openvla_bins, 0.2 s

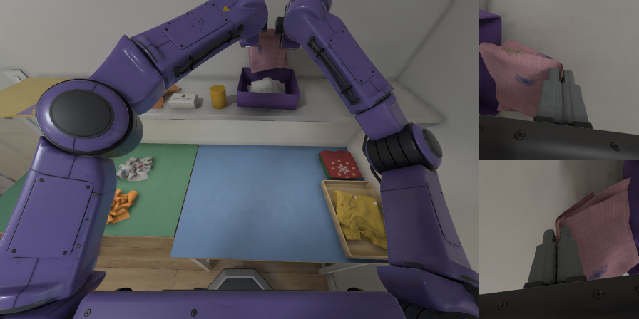R 144 -400 509, 3 -49 87, -7 87 50, 6. L 39 -399 498, 13 -48 86, -1 -87 -49, 4. Base. Head 0 50. Camera 715, 0 -64 -77

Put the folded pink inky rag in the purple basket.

127 141 141 126 128 128 6 127 142 142 126 128 128 15 128 128 128 128 128
